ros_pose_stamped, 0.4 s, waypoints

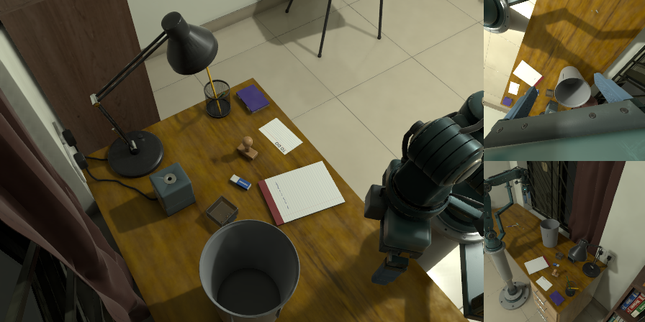R 266 282 503, 0 0 -100, 0 100 0, 110. Camera 408 550 1064, 13 -53 -84, -98 -22 -1
pose: {position: {x: 0.2661, y: 0.2820, z: 0.5029}, orientation: {x: 0.000, y: -1.000, z: 0.000, w: 0.000}}
gripper: {position: 0.1100}

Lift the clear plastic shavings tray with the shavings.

pose: {position: {x: 0.2749, y: 0.2796, z: 0.4989}, orientation: {x: -0.009, y: -1.000, z: -0.001, w: -0.004}}
gripper: {position: 0.0870}
